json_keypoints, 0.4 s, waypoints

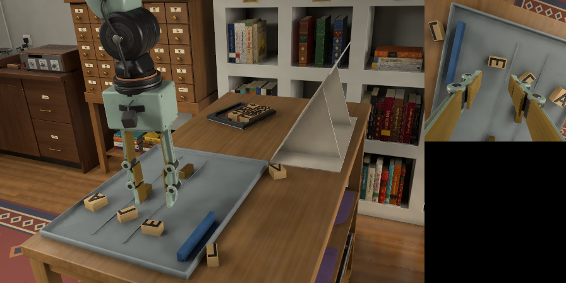R 178 -665 84, 2 0 -100, -15 99 0, 59. Camera -442 -1117 533, 82 40 -41, 42 -91 -6
{"arm": {"points": [175.6, -664.5, 204.2, 183.8, -703.6, 84.4, 172.2, -625.9, 84.0]}}

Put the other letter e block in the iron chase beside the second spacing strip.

{"arm": {"points": [139.8, -670.2, 191.2, 143.4, -709.6, 71.3, 136.5, -631.3, 71.1]}}
